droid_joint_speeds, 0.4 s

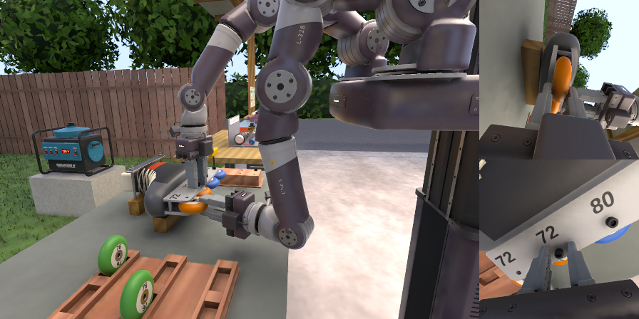R joints -27 58 24 63 0 35 -134, 488 31 122, 0 0 -100, -33 -94 0, 27. L joints -5 74 80 39 -14 -102 87, 439 102 90, 95 -32 0, 0 1 100, 23. Torso joints 873. Base. Camera 226 653 353, 22 -94 -25, -98 -22 -2

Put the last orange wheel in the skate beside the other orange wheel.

[0.00, 0.01, 0.00, -0.01, -0.01, 0.01, -1.22, 0.72, 0.03, 0.01, -0.07, -0.02, -0.02, 0.09, 0.02, 1.00, 0.000, 0.000, 0.000, 0.000]
